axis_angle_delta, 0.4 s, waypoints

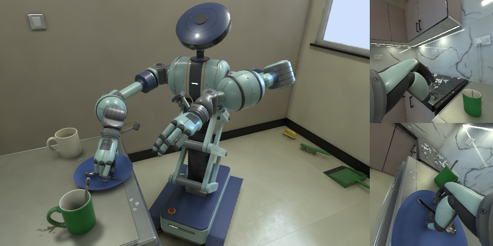R 747 -77 10, 14 -5 -99, 94 31 12, 12, tips 18 28 106, 18 65 107, 7 44 73, -10 40 65. L 782 148 208, 61 -43 -67, -79 -27 -55, 27, tips 15 -26 124, 23 -67 125, 6 -68 125, -10 -40 66. Camera 1265 417 586, -81 -33 -48, -38 93 0

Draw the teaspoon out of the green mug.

right position: -0.6 -0.7 6.5; rotation: 0.99 0.00 -0.11 5.0; gripper: 1.1; thumb: 0.0 0.1 0.0; index: 0.0 0.0 0.0; middle: 0.0 0.0 0.0; ring: 0.0 0.0 0.1
left position: 0.4 -1.0 -0.1; rotation: -0.31 -0.10 0.95 0.8; gripper: 2.7; thumb: 0.0 0.1 0.0; index: 0.0 0.0 0.0; middle: 0.0 0.0 0.0; ring: 0.0 0.0 0.0
